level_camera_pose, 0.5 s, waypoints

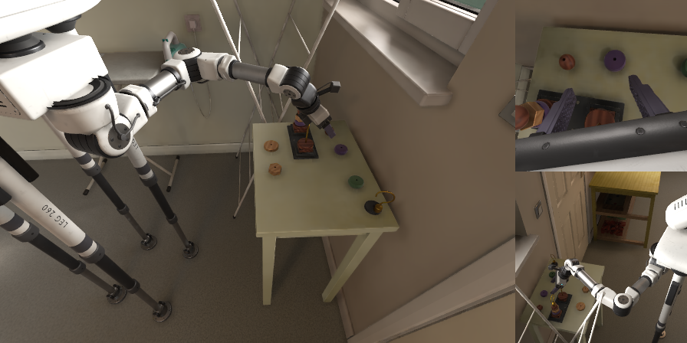R 217 470 646, 55 81 22, 37 0 -93, 74. Base. Camera 580, -1 73 69, 100 2 0
R554617412555581522537500407074 B500500500

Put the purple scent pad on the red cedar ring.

R573628411557579524538500408074
